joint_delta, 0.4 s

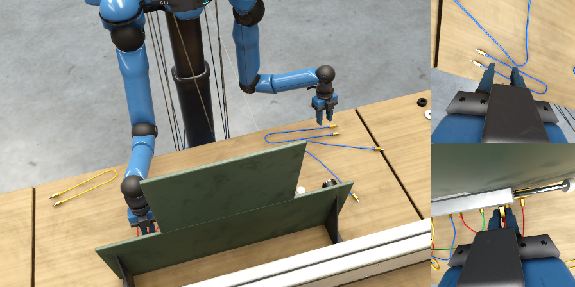R joints 11 24 93 4 -97 -10, 627 -304 185, 35 1 -94, 1 -100 0, 16. L joints 59 -4 122 12 -107 -44, 294 491 134, 26 4 -96, 18 -98 0, 37. Torso joints 833. Base. Camera 1207 -140 1473, -57 9 -82, 24 97 -6

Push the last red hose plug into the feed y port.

R498512478500525502484 L493503495497502505500 B500500500
